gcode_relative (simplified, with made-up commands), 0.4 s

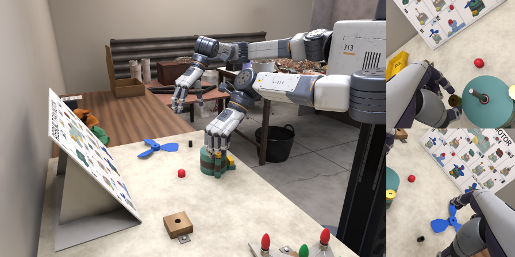R 581 -289 162, 1 0 -100, 94 34 1, 96, tips 15 -11 124, 23 104 125, 7 104 126, -10 40 66, -21 38 59. L 592 -58 84, 0 0 -100, -98 -18 0, 13, tips 15 -27 124, 16 -66 125, 6 -44 74, -10 -40 66, -21 -39 59. Base. Camera 942 578 462, -36 -85 -38, -92 40 -2

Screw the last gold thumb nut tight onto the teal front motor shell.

T2 G91 G1 X-0.2 Y0.2 Z0.3 A-0.2 B0.0 C21.2 S12.8
T2 M100 (thumb) -0.3 2.5 1.1
T2 M100 (index) -0.5 4.4 0.0
T2 M100 (middle) 0.0 -0.5 1.3
